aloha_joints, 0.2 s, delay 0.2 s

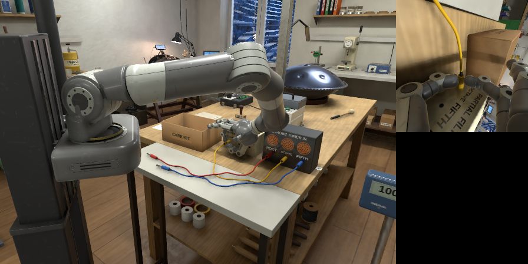R joints 22 76 53 87 -21 63 -131, 531 316 45, -43 67 -60, -38 47 80, 9, tips 0 -18 157, 30 95 176, 0 13 160, -30 98 175. Torso joints 830. Base. Camera 172 -726 522, 20 91 -36, 98 -22 0
[0.388, 1.324, 0.920, 1.521, -0.373, 1.107, -2.288, 0.06, 0.000, -0.018, 0.157, 0.030, 0.095, 0.176, 0.000, 0.013, 0.160, -0.030, 0.098, 0.175, 0.830, 0.000, 0.000, 0.000]

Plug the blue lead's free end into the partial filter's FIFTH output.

[0.389, 1.203, 0.937, 1.588, -0.526, 1.206, -2.466, 0.12, 0.000, -0.022, 0.157, 0.030, 0.116, 0.164, 0.000, 0.020, 0.160, -0.030, 0.116, 0.164, 0.830, 0.000, 0.000, 0.001]
